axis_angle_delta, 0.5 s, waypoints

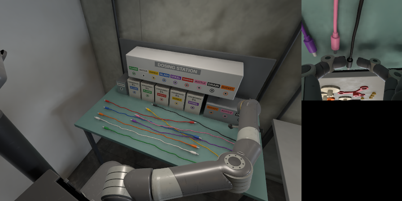R 674 -437 841, 4 -33 -94, 100 2 4, 20, tips 0 -23 158, 30 125 157, 0 20 160, -30 125 157. Base. Camera -73 -213 1648, 65 40 -65, 50 -86 -2

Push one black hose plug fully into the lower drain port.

position: 0.0 0.1 -1.7; rotation: 0.00 0.00 -1.00 1.5; gripper: 1.9; thumb: 0.0 0.1 -0.1; index: 0.0 0.0 0.0; middle: 0.0 0.0 0.0; ring: 0.0 0.0 0.0
base: 0.0 0.0 0.0
